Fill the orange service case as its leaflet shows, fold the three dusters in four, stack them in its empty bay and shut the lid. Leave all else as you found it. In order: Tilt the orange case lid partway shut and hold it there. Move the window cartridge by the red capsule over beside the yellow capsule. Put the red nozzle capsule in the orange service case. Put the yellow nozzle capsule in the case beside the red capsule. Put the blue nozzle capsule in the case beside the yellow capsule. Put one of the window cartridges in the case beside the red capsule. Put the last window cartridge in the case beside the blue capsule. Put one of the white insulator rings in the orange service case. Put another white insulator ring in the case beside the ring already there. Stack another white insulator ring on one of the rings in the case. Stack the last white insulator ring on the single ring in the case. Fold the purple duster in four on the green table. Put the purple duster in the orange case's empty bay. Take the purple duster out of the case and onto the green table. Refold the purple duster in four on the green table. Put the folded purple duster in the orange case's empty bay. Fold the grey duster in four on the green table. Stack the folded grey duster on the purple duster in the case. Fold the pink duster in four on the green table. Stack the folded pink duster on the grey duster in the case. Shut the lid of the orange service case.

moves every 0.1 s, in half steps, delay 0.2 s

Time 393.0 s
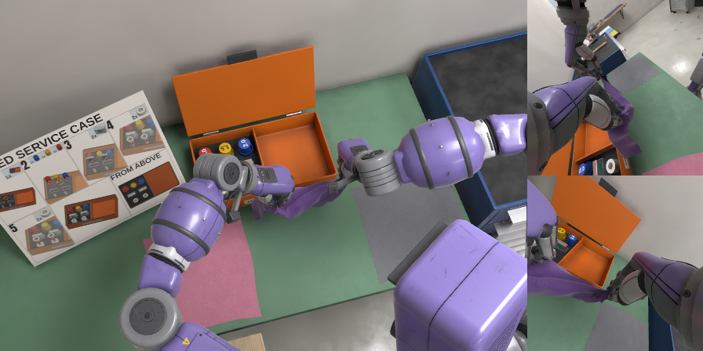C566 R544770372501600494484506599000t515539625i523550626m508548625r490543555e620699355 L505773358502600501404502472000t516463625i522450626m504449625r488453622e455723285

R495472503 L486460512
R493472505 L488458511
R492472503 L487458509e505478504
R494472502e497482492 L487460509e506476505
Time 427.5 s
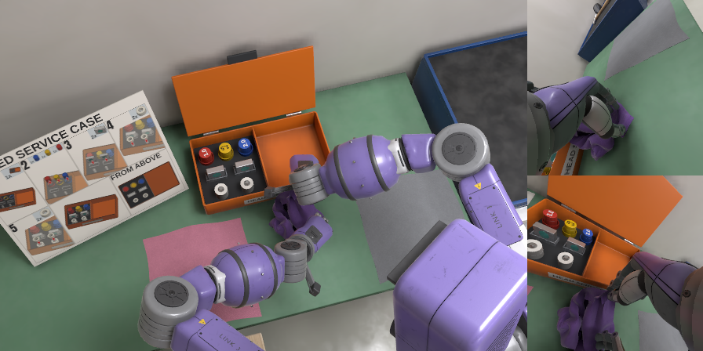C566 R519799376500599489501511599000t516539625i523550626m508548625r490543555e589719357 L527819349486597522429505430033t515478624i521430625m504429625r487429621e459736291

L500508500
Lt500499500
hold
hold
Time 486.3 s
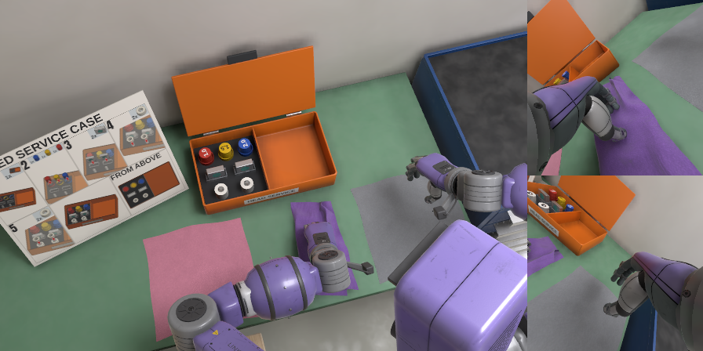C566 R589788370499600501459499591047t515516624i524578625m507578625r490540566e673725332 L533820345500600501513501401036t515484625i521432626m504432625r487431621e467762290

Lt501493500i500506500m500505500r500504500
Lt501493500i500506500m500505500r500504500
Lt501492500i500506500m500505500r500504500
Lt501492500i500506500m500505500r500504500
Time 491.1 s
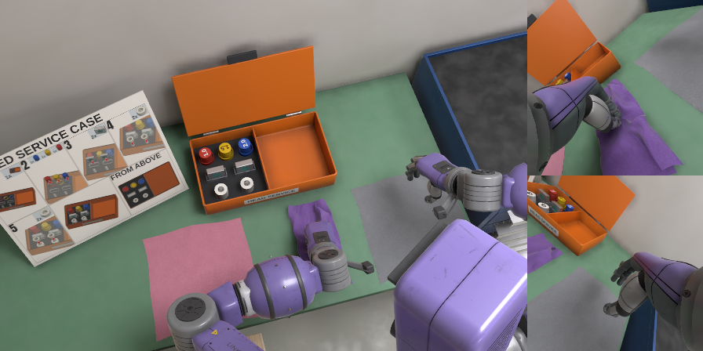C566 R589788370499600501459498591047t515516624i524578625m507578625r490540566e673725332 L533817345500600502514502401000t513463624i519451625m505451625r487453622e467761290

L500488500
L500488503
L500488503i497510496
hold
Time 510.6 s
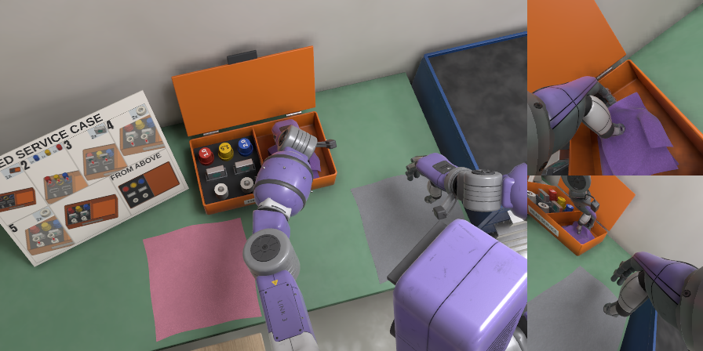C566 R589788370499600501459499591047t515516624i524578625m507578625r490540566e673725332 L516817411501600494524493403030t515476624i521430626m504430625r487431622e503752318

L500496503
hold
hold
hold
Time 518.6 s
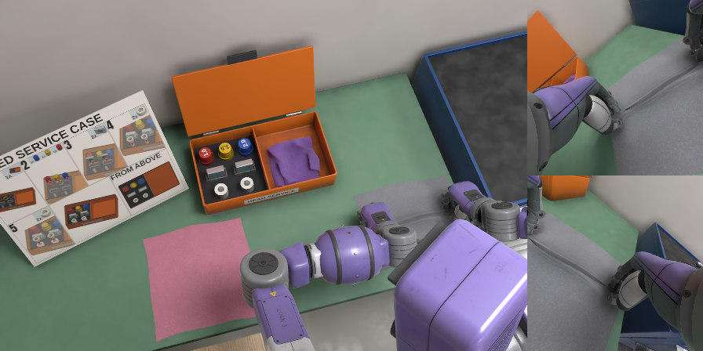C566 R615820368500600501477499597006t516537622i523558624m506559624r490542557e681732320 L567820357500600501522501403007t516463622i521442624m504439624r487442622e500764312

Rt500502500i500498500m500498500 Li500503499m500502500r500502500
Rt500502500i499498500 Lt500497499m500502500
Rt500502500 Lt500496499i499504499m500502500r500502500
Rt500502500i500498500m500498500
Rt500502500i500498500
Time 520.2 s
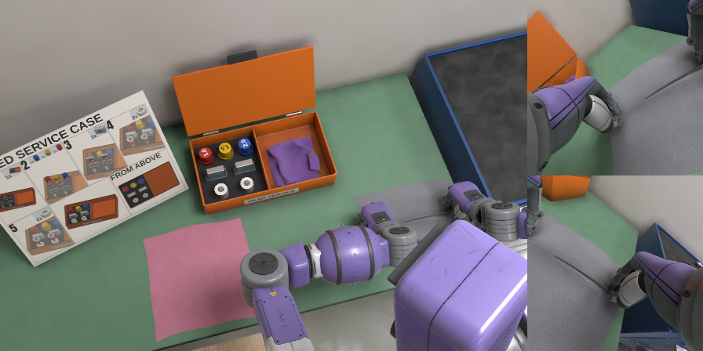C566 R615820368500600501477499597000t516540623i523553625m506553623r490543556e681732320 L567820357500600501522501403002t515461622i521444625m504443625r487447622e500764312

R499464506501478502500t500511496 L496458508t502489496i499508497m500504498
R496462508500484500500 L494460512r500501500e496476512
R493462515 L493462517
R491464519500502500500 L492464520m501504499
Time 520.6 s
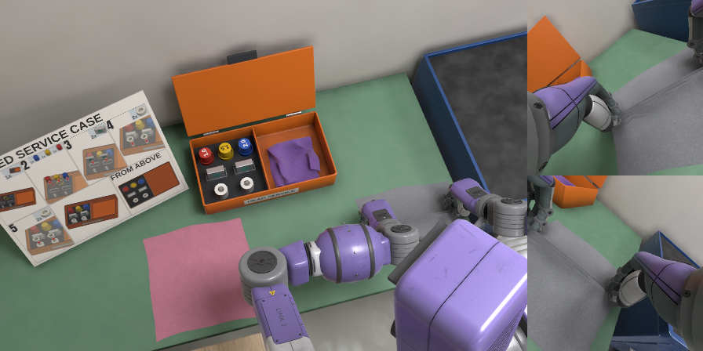C566 R615813369500600501464499593000t516541622i523554624m506552623r490543556e684732314 L566813358500600502523502403000t515459622i521445625m503443624r487448622e499760313

R491462521500508500500 L491464521
R490462524500510500500 L491464521500498500500
R488464525500510500500 L491464521
R488466525500510500500 L490466524
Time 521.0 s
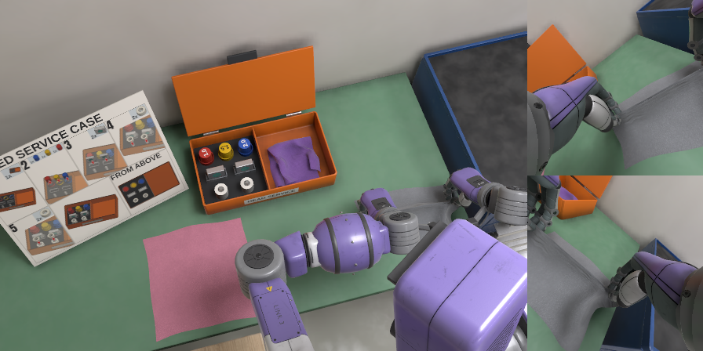C566 R613806372500600501466499594000t516541622i523554624m506552623r490543556e683731315 L565806362500600502523502403000t515459622i521445625m504444625r487449622e498756315

R488466525500508500500 L488468525t502489496
R488468528500508500500 L488470528e496474508
R488470531502506499500 L489472530
R487474534502504499500 L489476532i500509497
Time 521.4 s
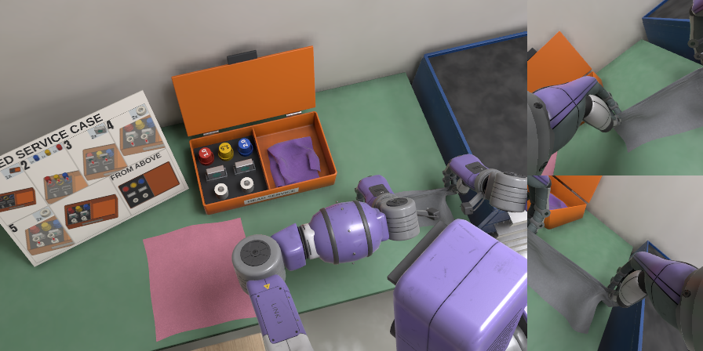C566 R610799378500600501472499596000t516541622i523554624m506552623r490543556e681730320 L563799367500600502524502403000t515459622i521445625m504444625r487449622e497752317

R487476536 L490478534
R487478536501502502500 L488480535503500500500m500505498
R488480538 L488480535i499509497
R488482538 L488482535t501488496r500501500
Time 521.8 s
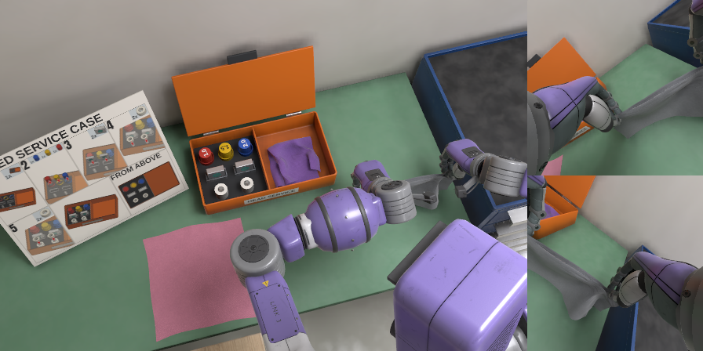C566 R608793385500600502475498597000t516541622i523554624m506552623r490543556e678728325 L560794374500600502524502403000t515459623i522445625m504444625r487449622e497748318

R486482539 L487482536
R487482536 L487482536
R487480536503500500500 L487482536t502487495i499510496m500505498
R488482535 L487484534503500500500e503482505
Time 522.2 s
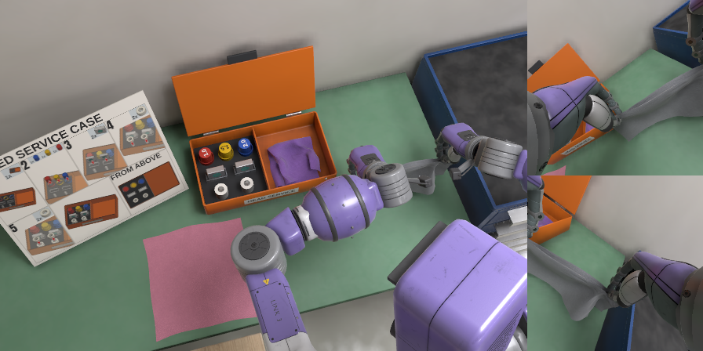C566 R605789394500600502476498597000t516541622i523554624m506552623r490543556e675727330 L557789383499600503524503403000t515459623i522445625m504444625r487449622e498746319

R492490523 L493490522
Lr500501500
L500500500
hold
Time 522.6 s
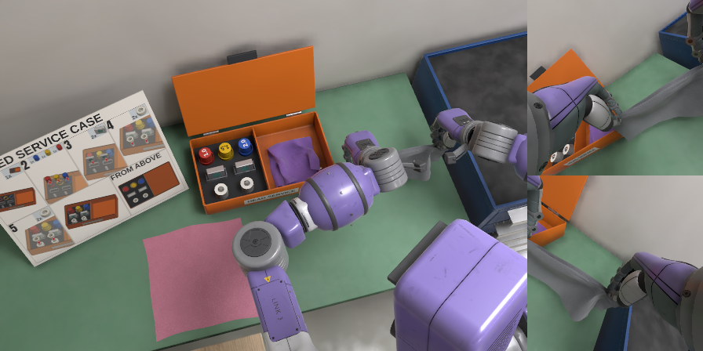C566 R603787399499600503476497597000t516541622i523554624m506552623r490543556e672726333 L556787387499600504524504403000t515459623i522445625m504444625r487450622e499743319

hold
R500500500
hold
hold
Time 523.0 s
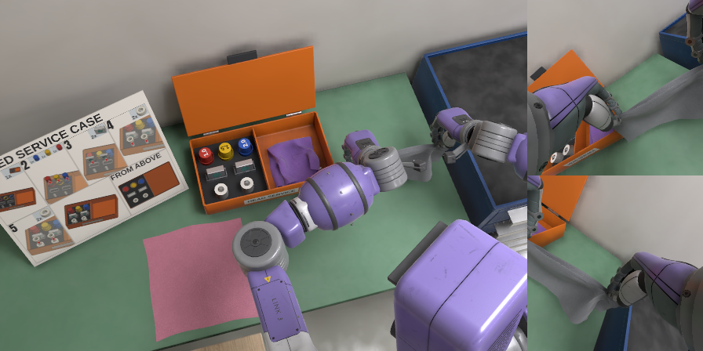C566 R603787399499600503476497597000t516541622i523554624m506552623r490543556e672726333 L556787387499600504524504403000t515459623i522445625m504444625r487450622e499743319

hold
hold
hold
hold
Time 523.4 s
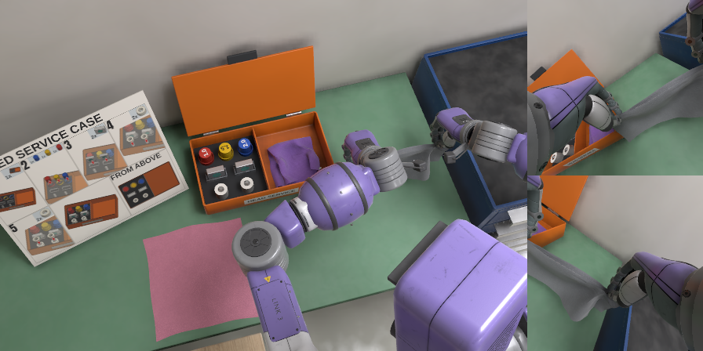C566 R603787399499600503476497597000t516541622i523554624m506552623r490543556e672726333 L556787387499600504524504403000t515459623i522445625m504444625r487450622e499743319

hold
hold
hold
hold
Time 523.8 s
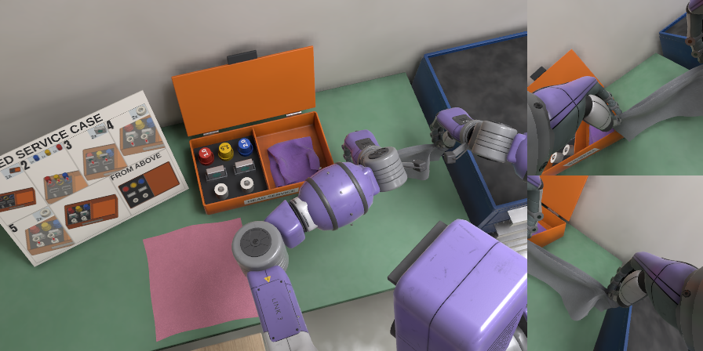C566 R603787399499600503476497597000t516541622i523554624m506552623r490543556e672726333 L556787387499600504524504403000t515459623i522445625m504444625r487450622e498743319

hold
hold
hold
hold
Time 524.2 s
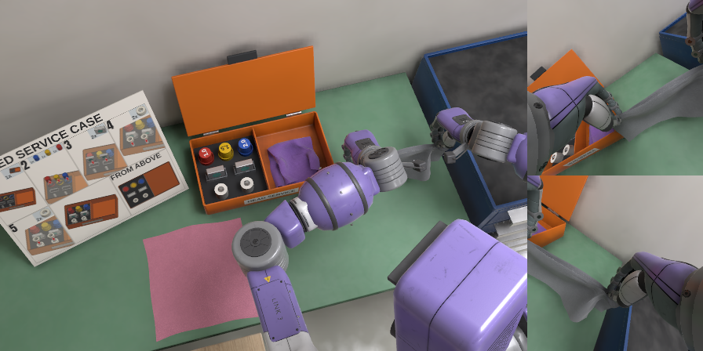C566 R603787399499600503476497597000t516541622i523554624m506552623r490543556e672726333 L556787387499600504524504403000t515459623i522445625m504444625r487450622e498743319

hold
hold
hold
hold
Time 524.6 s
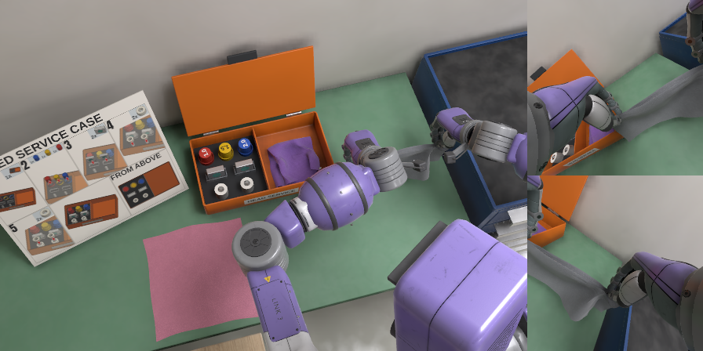C566 R603787399499600503476497597000t516541622i523554624m506552623r490543556e672726333 L556787387499600504524504403000t515459623i522445625m504444625r487450622e499743319

hold
R504510492 L501512492
R506522484 L503522483
R508528477 L503526476
R507524475 L502524474
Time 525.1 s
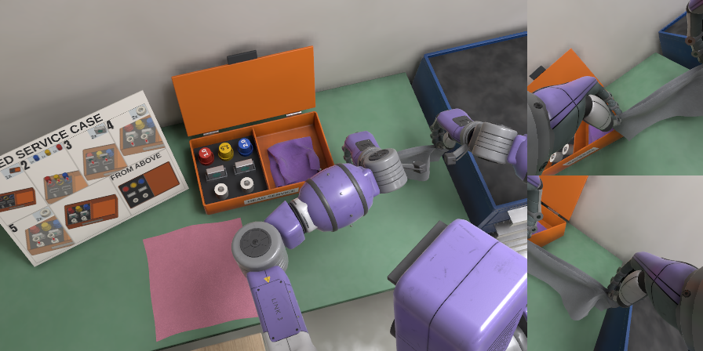C566 R604789398499600503476497597000t516541622i523554624m506552623r490543556e673727332 L556789386499600504524504403000t515459623i522445625m504444625r487450622e498745319

R509520474 L503522473
R509518471503500500500 L505518472501500502500
R509518471 L508518470
R509518471503500500500 L506516471503500500500
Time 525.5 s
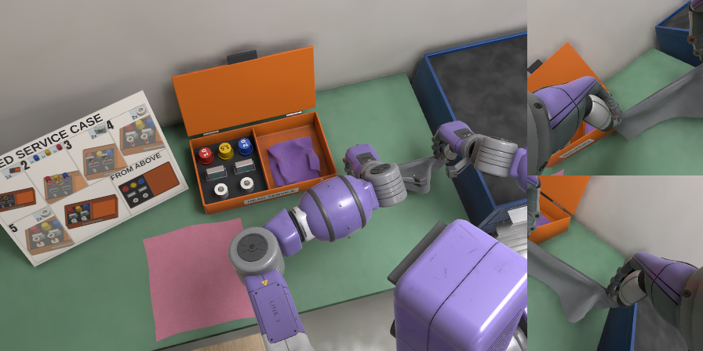C566 R605793392499600504476496597000t516541622i523554624m506552623r490543556e675728329 L557793380499600505524505403000t515459623i522445625m504444625r487450622e496748317

R508518470 L506516471503500500500
R508516470503500500500 L506518471503500500500e495508496
R508516473503500500500 L506520471
R508520473503500500500 L506518471503500500500
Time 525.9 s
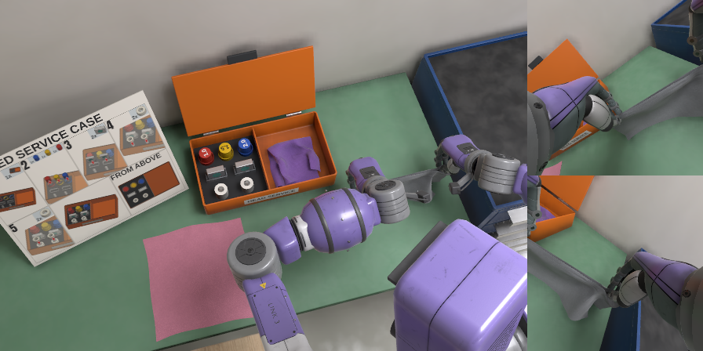C566 R607797386499600506476494597000t516541622i523554624m506552623r490543556e678730325 L559797374499600507524507403000t515459623i522445625m504444625r487450622e495751316

R508522473503500500500 L506520474504500502500
R508522473504500502500 L506520474504500502500
R507520475504500502500 L506522474504500502500
R507522475503500500500 L506522474
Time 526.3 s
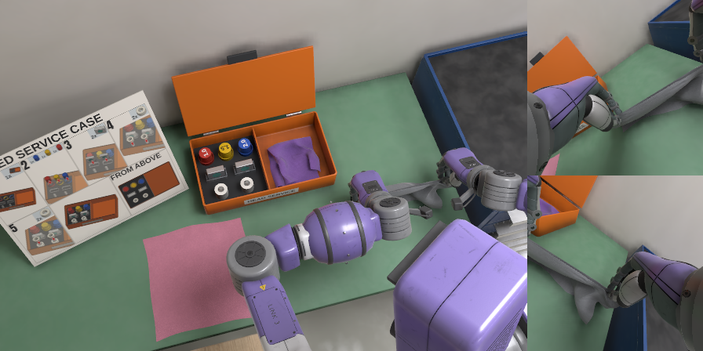C566 R608801380498600509476491597000t516541622i523554624m506552623r490543556e680731321 L560801368498600509524510403000t515459623i522445625m504444625r487450622e495754315

R509524474504500499500 L507522475503500500500
R509524474506500501500 L506524474504500502500
R507522475504500502500 L504524475506500501500
R507524475504500502500 L506524474506500501500
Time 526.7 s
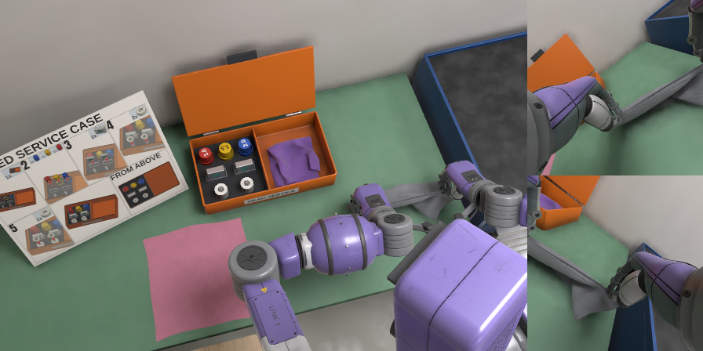C566 R609806375497599512476488596000t516541622i523554624m506552623r490543556e682732319 L561806363497599512524513404000t515459623i522445625m504444625r487450622e495758313

R507524475506500501500 L506524474504500502500e504512495
R507524475506500501500 L505524477504500502500e505510497
R505526477506500501500 L505526477506500501500e505514494
R507528475506500501500 L505528477506500501500
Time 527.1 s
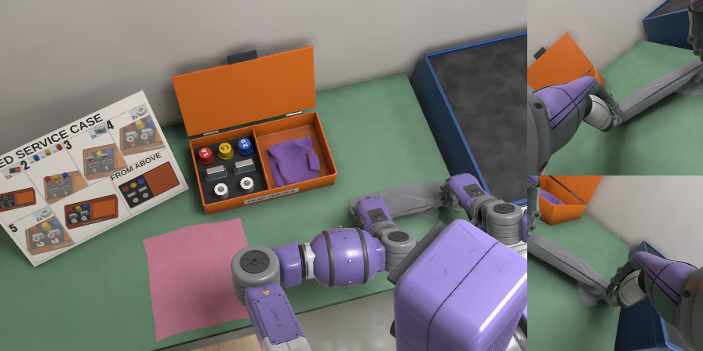C566 R611811370496599516476484596000t516541622i523554624m506552623r490543556e682732317 L562811358496599516523516404000t515459623i522445625m504444625r487450622e496761312

R507526478506500501500 L505526477506500501500
R507524478504500502500 L507524478504500502500
R505516487 L502514486
hold
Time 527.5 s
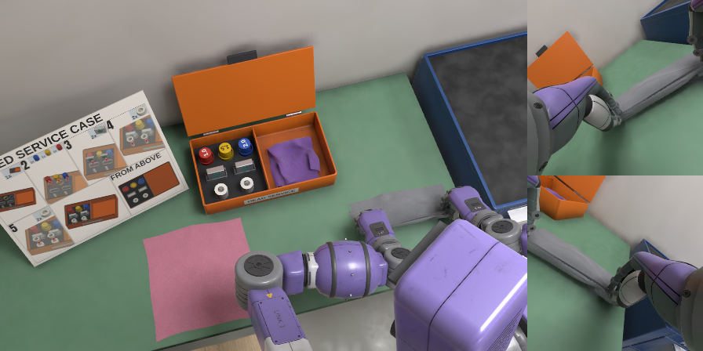C566 R612816365495598519476480595000t516541622i523554624m506552623r490543556e682733317 L564816353495598520523520405000t515459623i522445625m504444625r487450622e497765310

R500500500
hold
R501496502 L500498500
R499484506496500498500 L498486504496500498500
R499470508493500497500 L499470508493500497500
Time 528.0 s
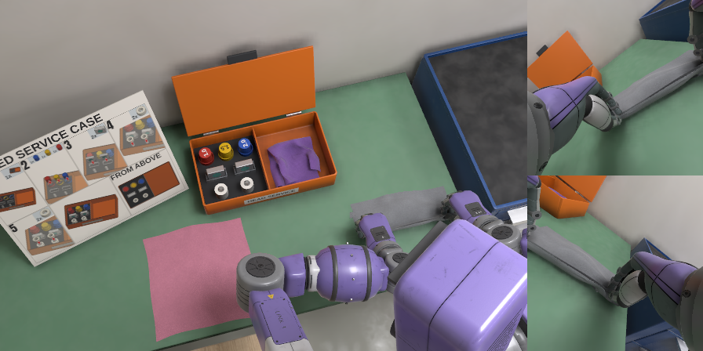C566 R612816364495598519476480595000t516541622i523554624m506552623r490543556e682733317 L564817352495598520523520405000t515459623i522445625m504444625r487450622e497765310

R498462511490500497500 L497462510492500499500
R500462510490500497500 L497462510490500497500e494474512
R499462508490500497500 L497462510490500497500
R499462508490500497500 L496460508490500497500
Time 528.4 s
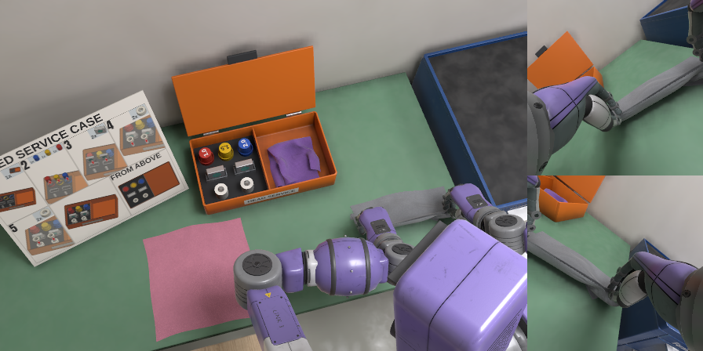C566 R612810366497599514476486596000t516541622i523554624m506552623r490543556e684731314 L564810354497599514523515404000t515459623i522445625m504444625r487450622e496761312

R499462508492500499500 L497462507490500500500
R497460507492500499500 L497460507492500499500
R499462506492500499500 L499462506492500499500
R499460506493500497500 L497460507493500497500
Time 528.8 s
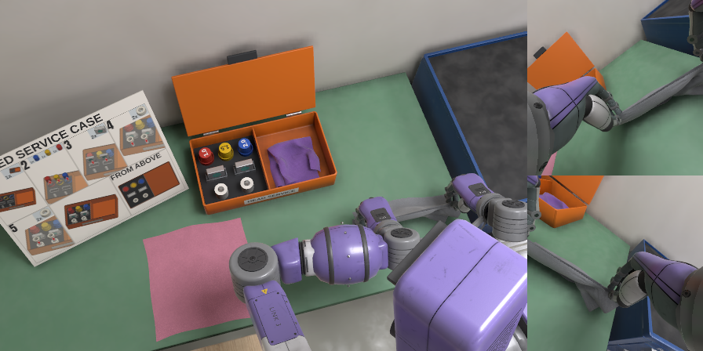C566 R611802367498600507476493597000t516541622i523554624m506552623r490543556e685730313 L563802355498600508524508403000t515459623i522445625m504444625r487450622e495757314

R501460504496500498500 L499460506494500499500
R499462506496500498500 L498460504e499474508
R501464504496500498500 L500462503497500500500e499474508
R499464506497500500500 L498464504497500500500
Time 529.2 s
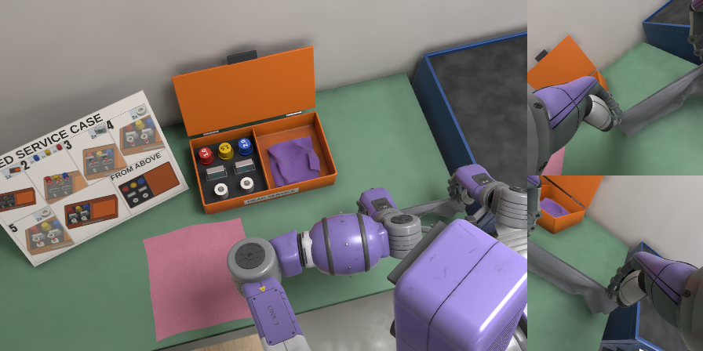C566 R611792368500600503476497597000t516541622i523554624m506552623r490543556e685729312 L563792356499600504524504403000t515459623i522445625m504444625r487450622e495753315

R500476503497500500500 L498478504497500500500
L498492501
hold
hold
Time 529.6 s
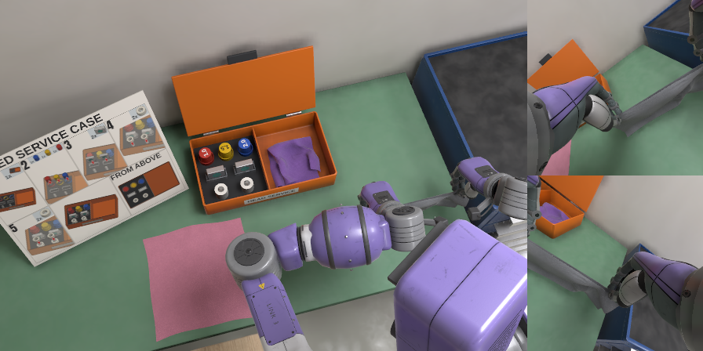C566 R611788368500600501476499597000t516541622i523554624m506552623r490543556e685729312 L563788357499600502524502403000t515459623i522445625m504444625r487450622e495750316

hold
hold
hold
hold
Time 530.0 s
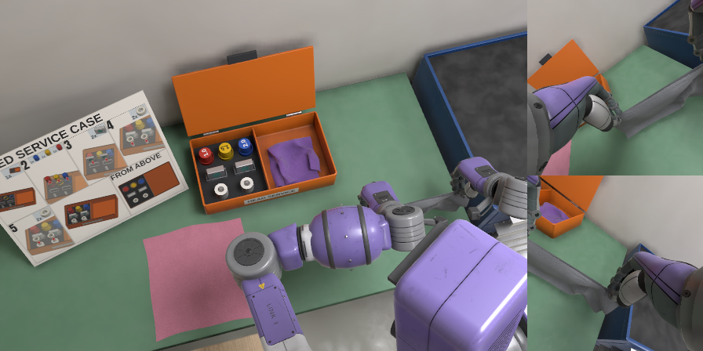C566 R611788369500600501476499597000t516541622i523554624m506552623r490543556e685729312 L563788357499600502524502403000t515459623i522445625m504444625r487450622e495750316

hold
hold
hold
hold
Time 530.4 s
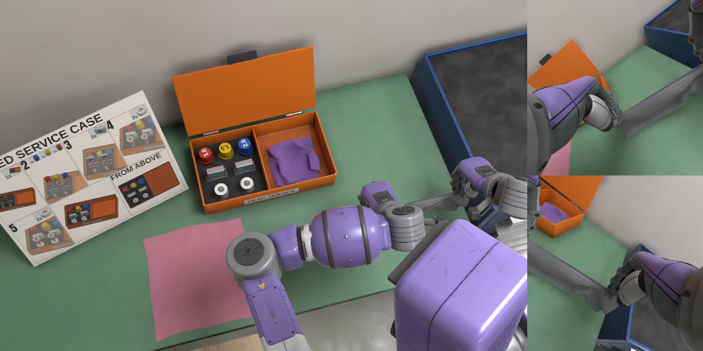C566 R611788368500600501476499597000t516541622i523554624m506552623r490543556e685729312 L563788357499600502524502403000t515459623i522445625m504444625r487450622e495750316

hold
hold
hold
hold
